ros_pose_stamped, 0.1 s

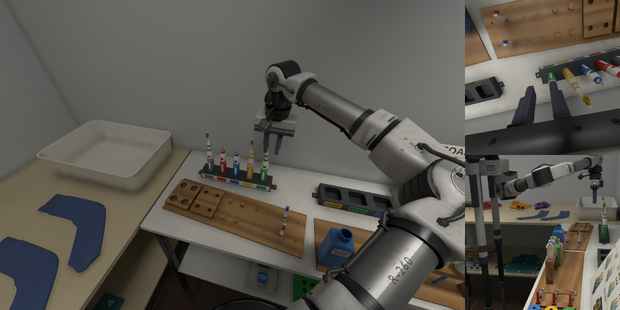R 744 -13 1044, 1 -1 -100, 12 99 0, 23. Base. Camera 253 16 1426, 75 15 -65, 19 -98 0
pose: {position: {x: 0.7436, y: -0.0127, z: 1.0441}, orientation: {x: 0.058, y: 0.998, z: -0.003, w: 0.007}}
gripper: {position: 0.0232}
base: {forward: 0.0000, left: 0.0000, turn_left: 0.000}

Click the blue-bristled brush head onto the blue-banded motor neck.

pose: {position: {x: 0.7171, y: -0.0382, z: 1.0011}, orientation: {x: 0.071, y: 0.997, z: -0.004, w: 0.003}}
base: {forward: -0.0002, left: 0.0000, turn_left: 0.000}
